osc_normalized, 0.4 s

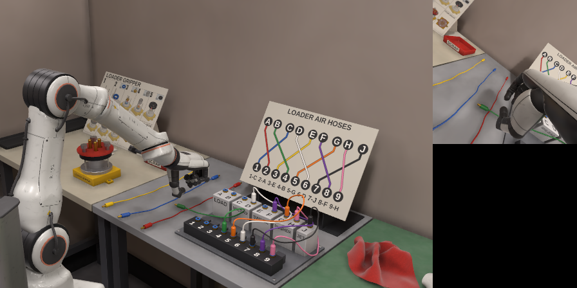R 631 -203 83, 21 -5 -98, 90 -38 21, 8, tips 24 46 154, 25 89 157, 9 61 105, -14 57 93, -31 56 84. Base. Camera -938 -658 890, 91 21 -36, 23 -97 2

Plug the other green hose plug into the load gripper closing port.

[0.097, 0.087, -0.288, 0.304, 0.134, -0.045, 0.88, 0.000, 0.000, 0.000, 0.000, 0.000, 0.000, 0.000, 0.000, 0.000, 0.000, 0.000, 0.000, 0.000, 0.000, 0.000, 0.000, 0.000, 0.000]
